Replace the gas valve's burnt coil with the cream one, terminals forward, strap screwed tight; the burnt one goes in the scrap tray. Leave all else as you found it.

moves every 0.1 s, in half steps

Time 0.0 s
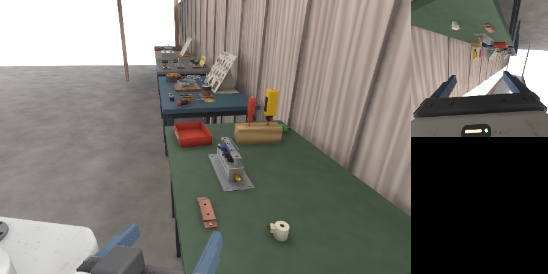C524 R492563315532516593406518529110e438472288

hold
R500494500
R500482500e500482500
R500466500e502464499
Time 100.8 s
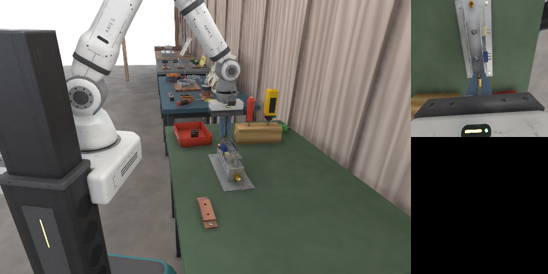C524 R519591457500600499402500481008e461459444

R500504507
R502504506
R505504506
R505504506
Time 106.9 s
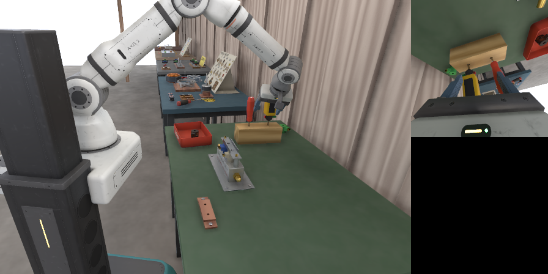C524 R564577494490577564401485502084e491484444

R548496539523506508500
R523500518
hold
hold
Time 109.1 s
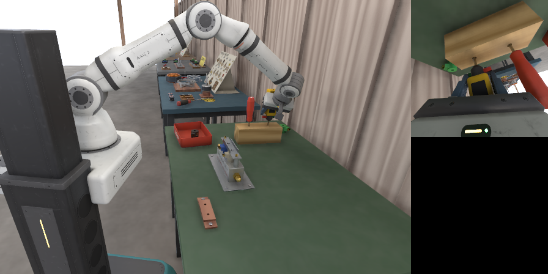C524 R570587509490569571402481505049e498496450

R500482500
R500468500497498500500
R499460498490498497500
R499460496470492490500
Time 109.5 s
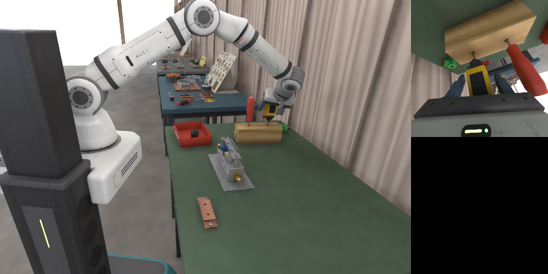C524 R570582509490570570402481504067e496493450

R500466493450486482500
R501466492439482481500
R502466489436482480500
R502464486435482483500
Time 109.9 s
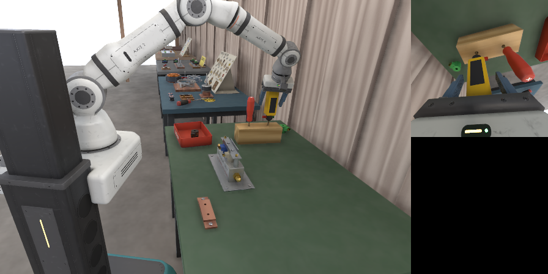C524 R569574508494593537400495497074e490487458

R502464489438482486500
R501472492451486491500
R501482494466490495500
R501490494483494497500
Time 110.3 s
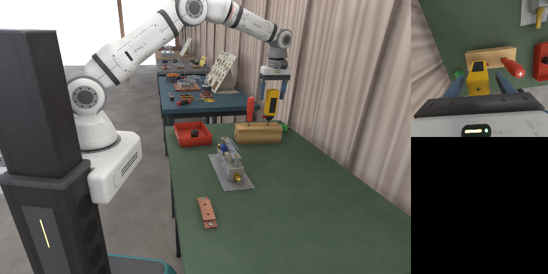C524 R570569506500600503401500488074e487488466

hold
hold
hold
R497512502
R495524504500502500484
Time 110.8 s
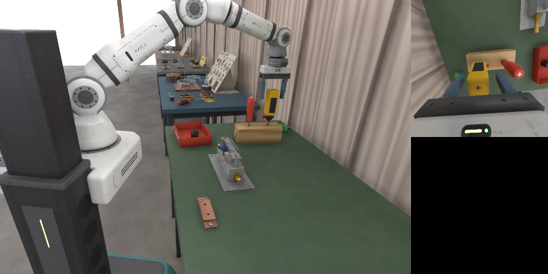C524 R569569506500600500401500486074e487488467

R495528504
R498524501
R500518500
R500512500
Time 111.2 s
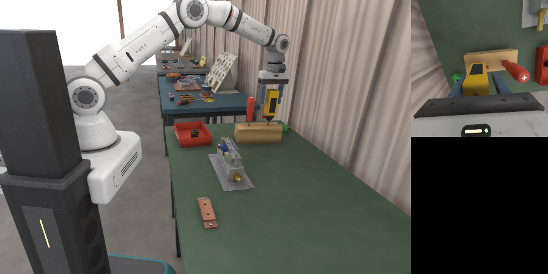C524 R569574506500600500401500487058e488489467

hold
hold
R500500500500500500460
R500500500500500500460
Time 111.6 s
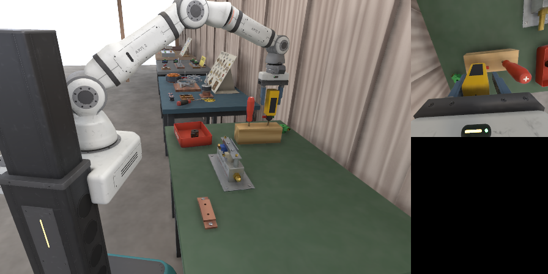C524 R569575506500600500401500487058e488490467

R500500500500500500460
R499500498500500500460
R499500498500500500460
R500500500498500501490
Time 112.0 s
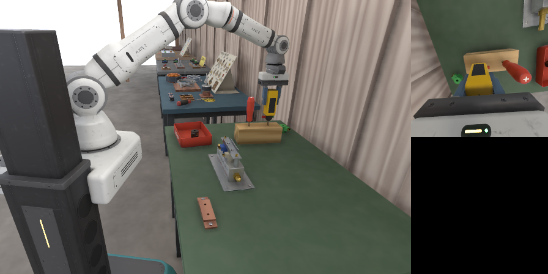C524 R569575506500600501401500487042e488489467

R500500500498500501490
R500500500500500500490
R499500498
hold
hold
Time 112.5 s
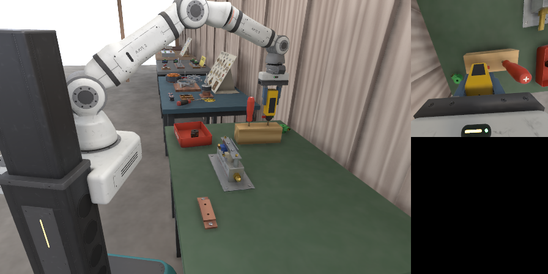C524 R569575506500600500401500487042e488489467

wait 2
R500486500
R500468500
R499436498
R499416498
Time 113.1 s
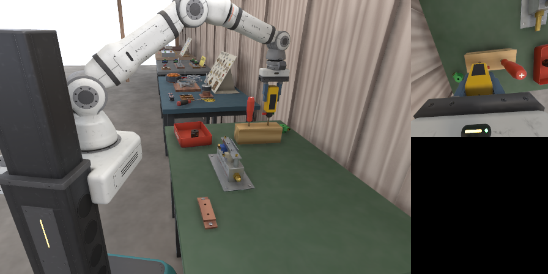C524 R569569506500600500401500487042e487488467

R498402497500498500500
R494404492498494501500
R473418473498476501500
R451436449500456500500
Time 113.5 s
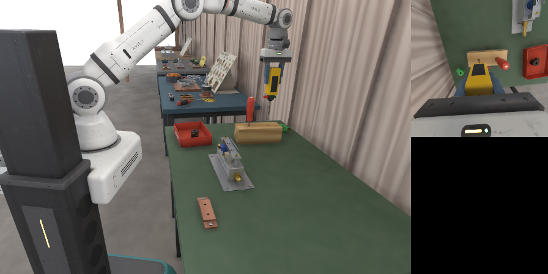C524 R567551504500600500402500480042e483482465

R432450431501442502500
R424464424500436503500
R423480425500432503500
R422490424500430503500
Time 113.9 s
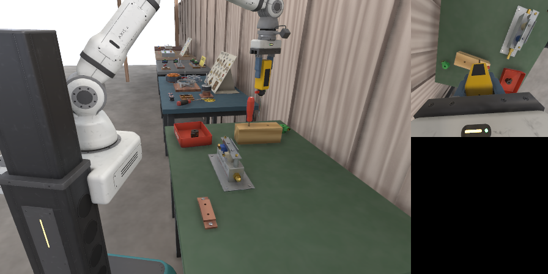C524 R553544490500600500420500440042e468465455

R419498420500430503500
R421504419498428501500
R420506422498428501500
R420506422500428503500
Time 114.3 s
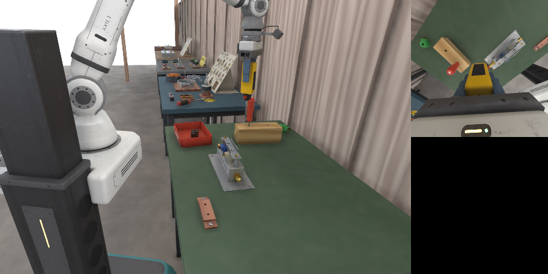C524 R537544473500600500458500409042e453455446

R420506422500430503500
R426506426500434503500
R442504441498448501500
R460502460498464501500
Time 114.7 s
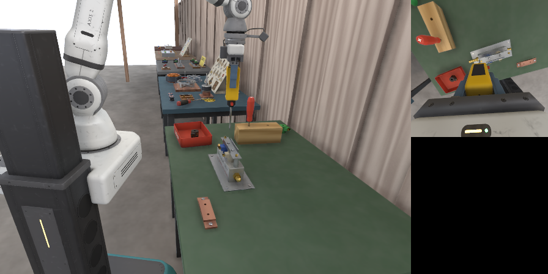C524 R522546458500600500502500400042e439449439

R481500481498480501500
hold
hold
hold
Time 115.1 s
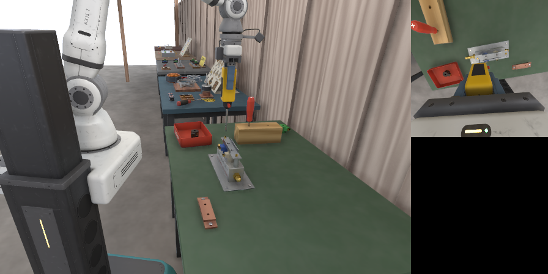C524 R520546456499600499511499401042e437449438

R499508506
R497520512
R498526511
R499524506
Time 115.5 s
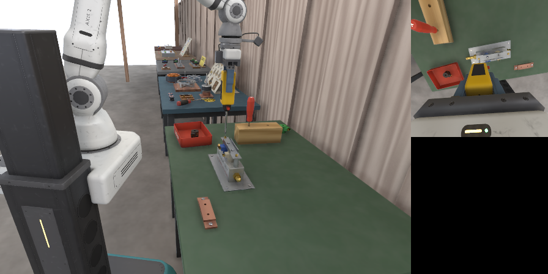C524 R520550458499600499511499401042e438449439

R500522500
R500520500
R500514500
hold
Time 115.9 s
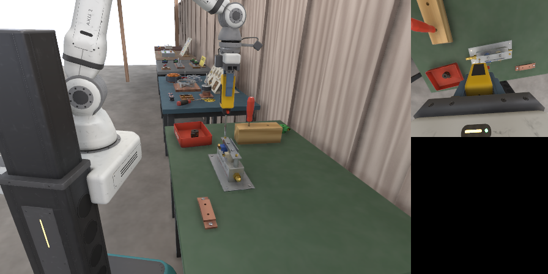C524 R519552458499600499511499401042e440449439

hold
hold
hold
hold
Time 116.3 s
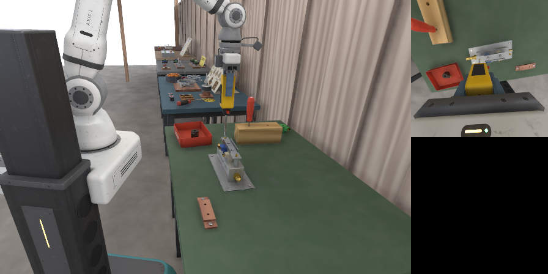C524 R519552458499600499511499401042e440450439

R502514499
hold
hold
R500516500
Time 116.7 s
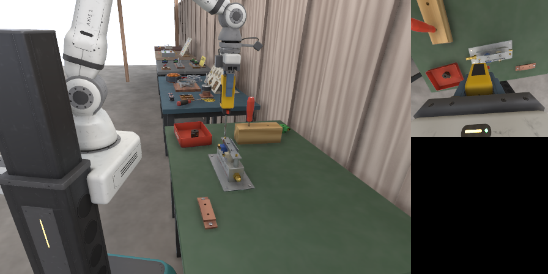C524 R519552458499600499511499401042e440450439

hold
R500516500
hold
R502516499
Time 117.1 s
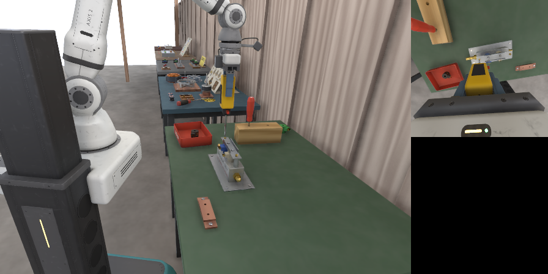C524 R519552458499600499511499401042e440450439

hold
hold
R500516500
R500516500
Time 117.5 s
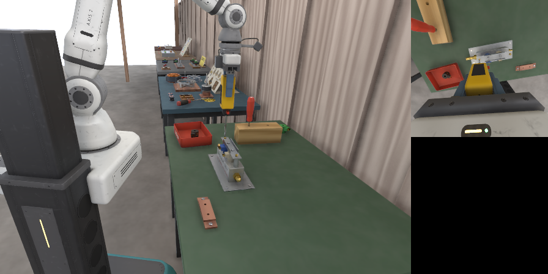C524 R519553458499600499511499401042e440450439

hold
hold
hold
hold
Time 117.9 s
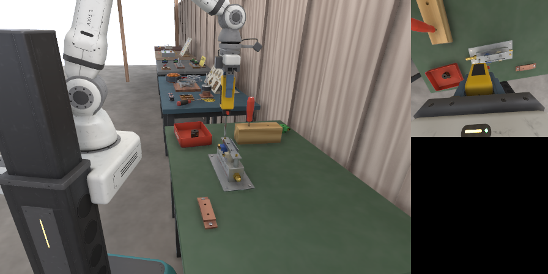C524 R519553458499600499511499401042e440450439

hold
hold
hold
hold
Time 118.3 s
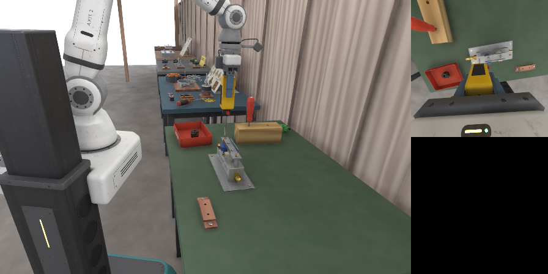C524 R520553458499600499512499401042e440450439

R500514500502504499500
hold
hold
R500516500
hold
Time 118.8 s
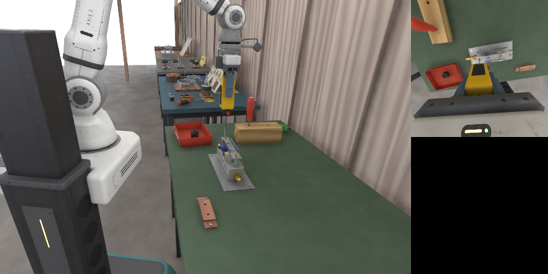C524 R519553458499600499512499401042e440450439

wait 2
R500510500
R500504500500502500500
R500490497
R502474489500500500500
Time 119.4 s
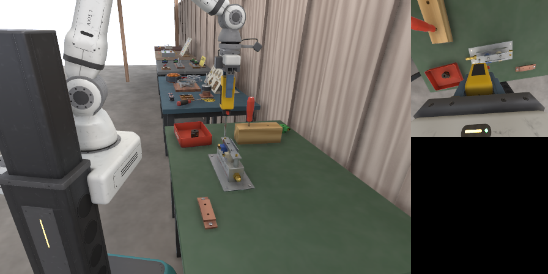C524 R519553458499600499512500401042e439450439

R507466462
R514460431497502500500
R518480410
R522490402501502502500
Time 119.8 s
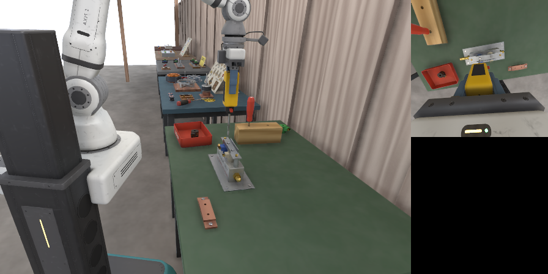C524 R522548446499600499512500401042e438449436

R521492400
R519492404500502500500
R516494427
R512496452
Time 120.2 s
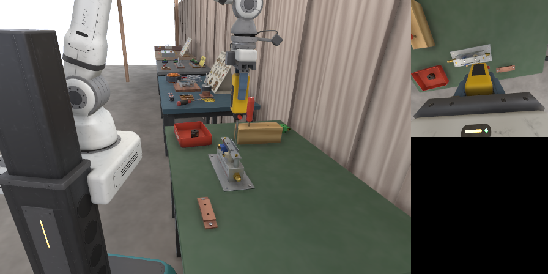C524 R526546427499600500510501401042e441450431

R505496476
hold
R500498500
hold
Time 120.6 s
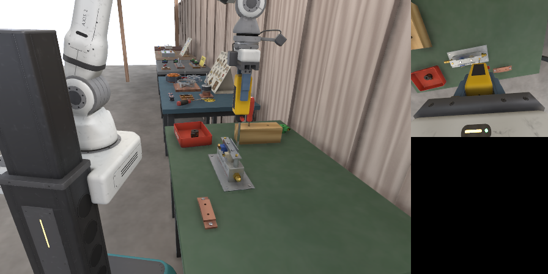C524 R527546424499600500510500401042e442450430

hold
hold
R497510500
R497520500
R499526498
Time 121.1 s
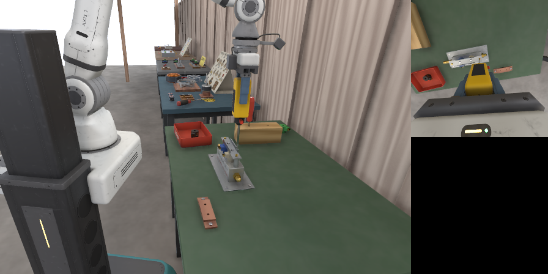C524 R527548424499600500510500401042e442450430

R499524498
R500522500
R500518500
R500514500
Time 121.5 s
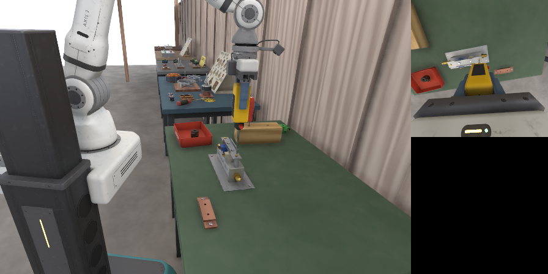C524 R527552424499600500510500401042e444451430

hold
hold
hold
R500516500
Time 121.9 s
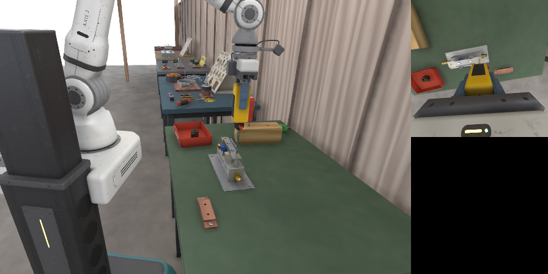C524 R527552424499600500510500401042e444451430

hold
hold
hold
hold
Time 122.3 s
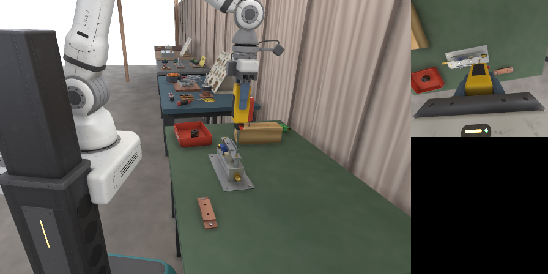C524 R527552424499600500510500401042e444451430

R500516500
hold
hold
R500516500
